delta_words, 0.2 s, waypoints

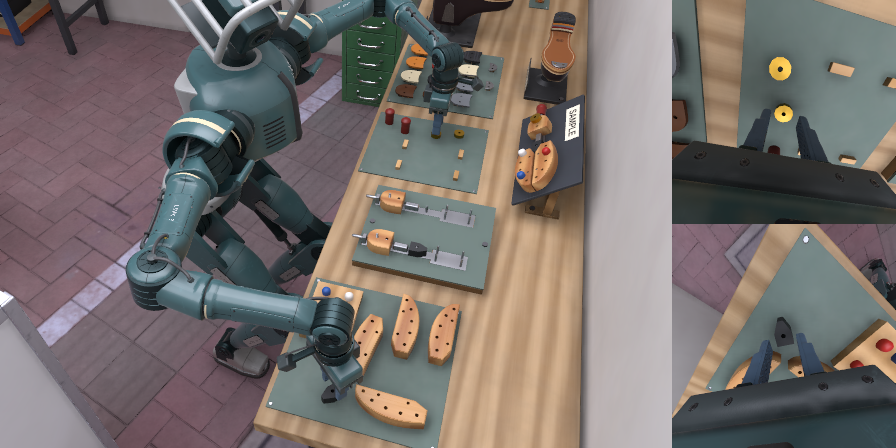R -9 1014 522, 0 100 0, -55 0 84, 35. L 269 1016 1281, 0 100 0, -28 0 -96, 37. Base. Camera 1058, 0 74 67, 100 1 0

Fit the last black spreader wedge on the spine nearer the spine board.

R down 21 tipaway 0 L right 0 tipnear 1 B500500501
